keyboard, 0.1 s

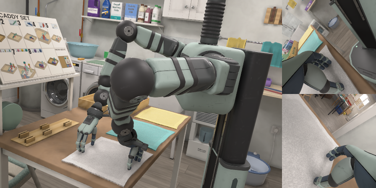R -154 464 878, -1 100 0, -42 0 -91, 56, tips 13 5 105, 20 73 105, 5 74 105, -8 34 55. L 33 465 795, 1 100 0, -43 0 -90, 55, tips 12 -5 105, 17 -73 106, 3 -73 105, -10 -75 102. Base. Camera 480, 3 25 97, 99 -12 0

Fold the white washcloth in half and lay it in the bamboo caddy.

R> f2 L> f1 middle 0 -1 0
